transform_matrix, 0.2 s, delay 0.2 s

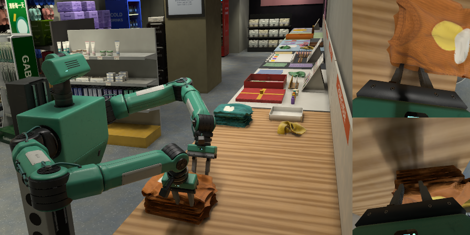R 608 -138 85, 0 36 -93, -100 -1 -1, 40. L 604 64 82, 0 -36 -93, -100 -1 1, 40. Base. Camera 980 -1156 727, -34 89 -30, 94 34 -5
right matrix: 0.007 -1.000 0.003 0.608 -0.934 -0.006 0.357 -0.138 -0.357 -0.005 -0.934 0.085; gripper: 0.040
left matrix: 0.010 -1.000 -0.005 0.604 -0.934 -0.007 -0.356 0.064 0.356 0.008 -0.934 0.082; gripper: 0.040
base: 0.000 0.000 0.000

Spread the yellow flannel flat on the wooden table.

right matrix: 0.008 -1.000 0.003 0.608 -0.934 -0.006 0.357 -0.126 -0.357 -0.006 -0.934 0.085
left matrix: 0.009 -1.000 -0.004 0.605 -0.934 -0.007 -0.357 0.051 0.357 0.007 -0.934 0.082
